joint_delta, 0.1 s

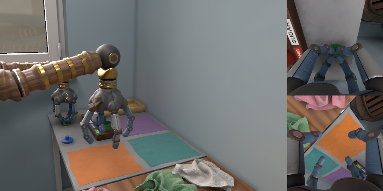R joints -17 12 0 91 0 -102 -81, 602 -79 939, 0 0 -100, -14 99 0, 110, tips 0 -65 179, 65 0 178, 0 65 178, -64 0 179. L joints 10 -3 14 90 1 -87 29, 468 422 810, 0 0 -100, -60 -80 0, 12, tips 0 17 176, 16 0 175, 0 -15 174, -16 0 175. Torso joints 629. Base. Camera 447 -871 1341, 32 90 -30, 95 -33 3

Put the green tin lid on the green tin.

R500500500500500500500501t500500500i500500500m500500500r500500500 L500498499519500483501488t500492496i488500493m500511494r512500493
